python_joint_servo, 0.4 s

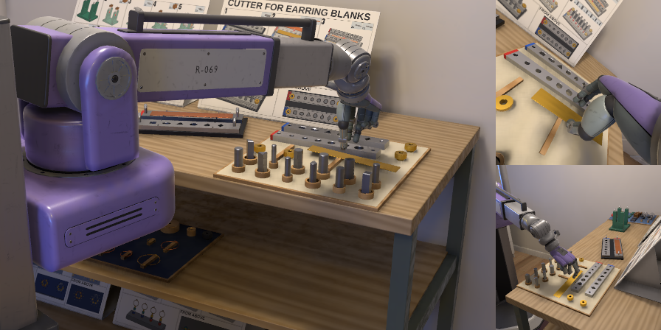R joints 1 81 133 19 -47 -25, 756 55 56, -1 7 -100, 96 30 1, 36, tips 15 22 122, 24 73 123, 6 74 123, -8 31 78, -18 32 70. Torso joints 702. Base. Camera -545 -895 626, 67 64 -37, 69 -72 1
arm.servo_j([0.011, 1.412, 0.133, 0.335, -0.823, -0.442])
arm.gripper.move(0.036)
arm.move_thumb(0.015, 0.022, 0.122)
arm.move_index(0.024, 0.073, 0.123)
arm.move_middle(0.006, 0.074, 0.123)
arm.move_ring(-0.008, 0.031, 0.078)
arm.move_little(-0.018, 0.032, 0.070)
torso.move(0.702)
base.move(0.000, 0.000, 0.000)

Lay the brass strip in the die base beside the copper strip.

arm.servo_j([0.014, 1.413, 0.135, 0.316, -0.827, -0.427])
arm.move_middle(0.006, 0.073, 0.123)
arm.move_ring(-0.008, 0.031, 0.077)
arm.move_little(-0.018, 0.033, 0.071)
